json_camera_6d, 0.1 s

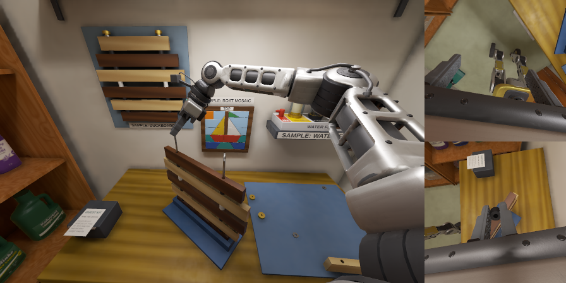R -122 -37 479, -62 70 35, -7 -49 87, 16. L -340 99 98, 0 88 48, 85 -25 47, 110. Base. Head -32 29. Camera 580, 0 -88 -48
{"right": {"position": [-0.122, -0.037, 0.479], "rotation": [-0.782, -0.517, -0.350, -0.068, -0.487, 0.871], "gripper": 0.016}, "left": {"position": [-0.340, 0.099, 0.098], "rotation": [-0.531, -0.406, 0.743, 0.847, -0.255, 0.466], "gripper": 0.110}, "base": [0.000, 0.000, 0.000], "head": [-0.560, 0.500]}

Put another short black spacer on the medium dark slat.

{"right": {"position": [-0.121, -0.031, 0.482], "rotation": [-0.797, -0.501, -0.338, -0.072, -0.476, 0.877], "gripper": 0.000}, "left": {"position": [-0.340, 0.099, 0.100], "rotation": [-0.532, -0.404, 0.744, 0.847, -0.255, 0.467], "gripper": 0.110}, "base": [0.000, 0.000, 0.000], "head": [-0.560, 0.501]}
